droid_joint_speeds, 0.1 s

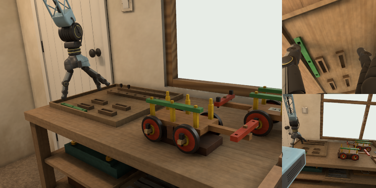R joints -23 46 1 107 -6 24 40, 662 252 887, 6 -1 -100, 98 -19 6, 152, tips 0 -89 177, 30 124 157, 0 88 178, -30 124 157. Torso joints 603. Camera 123 -890 1181, 60 76 -26, 77 -63 -6

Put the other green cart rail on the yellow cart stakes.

[0.00, 0.00, 0.00, 0.00, 0.00, 0.00, 0.00, 0.00, 0.000, 0.000, 0.000, 0.000, 0.000, 0.000, 0.000, 0.000, 0.000, 0.000, 0.000, 0.000, 0.000]
